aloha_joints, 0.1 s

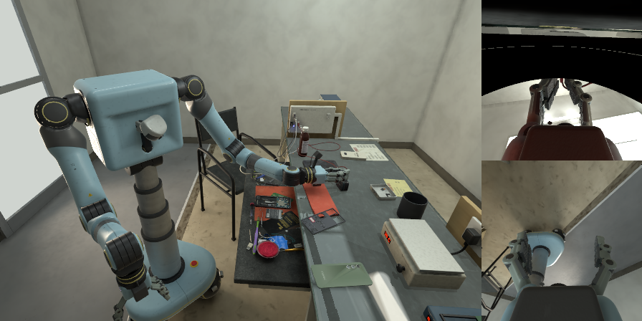R joints 30 0 87 0 -115 0, 513 -242 34, -1 0 -100, 0 -100 0, 104. L joints 19 23 77 -63 -52 -96, 591 607 151, 55 84 -2, -84 55 0, 11. Torso joints 413. Camera 1007 -306 732, -66 56 -49, 65 76 -1
[0.333, 0.404, 1.346, -1.102, -0.907, -1.682, 0.11, 0.517, -0.001, 1.527, -0.003, -2.005, -0.001, 1.00, 0.413]

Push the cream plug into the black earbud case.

[0.335, 0.398, 1.324, -1.104, -0.900, -1.672, 0.00, 0.519, -0.003, 1.523, -0.006, -2.005, -0.001, 1.00, 0.412]
